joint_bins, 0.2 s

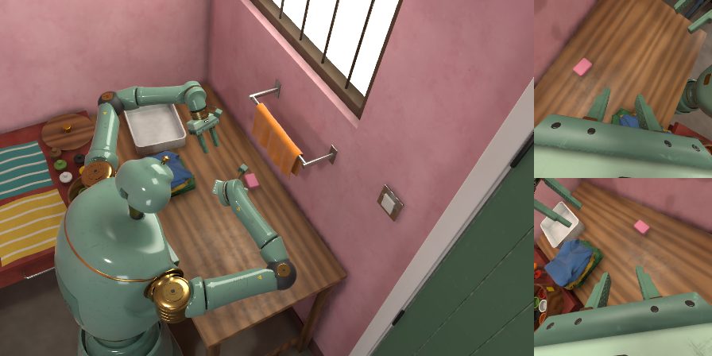R joints 104 22 -76 117 -132 83 29, 476 63 256, 34 55 -76, 73 -67 -16, 44. L joints 117 65 -91 98 -88 94 -70, 525 268 252, 7 -52 -85, -97 -23 6, 44. Torso joints 222. Base. Camera -169 -821 1672, 43 47 -77, 82 -56 12

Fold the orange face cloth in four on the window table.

123 135 133 131 123 126 141 103 124 131 133 127 135 119 154 102 128 128 128 128
